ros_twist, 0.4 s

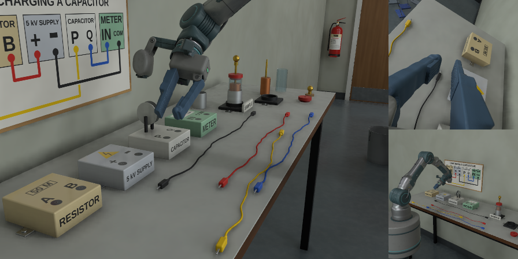R 556 412 1024, -21 69 -69, 90 42 14, 24. Base. Camera -41 943 1237, 66 -69 -31, -72 -69 1

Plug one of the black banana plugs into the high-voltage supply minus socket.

twist: {linear: {x: 0.000, y: 0.000, z: -0.090}, angular: {x: 0.00, y: 0.00, z: 0.00}}
gripper: {position: 0.024}
cmd_vel: {linear: {x: 0.000, y: 0.000}, angular: {z: 0.000}}
